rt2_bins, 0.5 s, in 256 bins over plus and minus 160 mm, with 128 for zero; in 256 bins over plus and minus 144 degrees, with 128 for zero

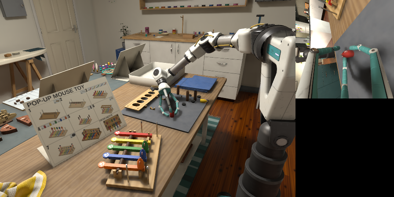R 429 -290 39, -37 75 -54, -2 -59 -80, 38, tips 0 -25 200, 22 12 199, -22 13 200. Base. Camera 313 690 612, 23 -87 -44, -97 -23 -4

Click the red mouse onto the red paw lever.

0 128 123 147 107 118 130 196 128 128 128 128 128 128 128 128 128 128 128 128
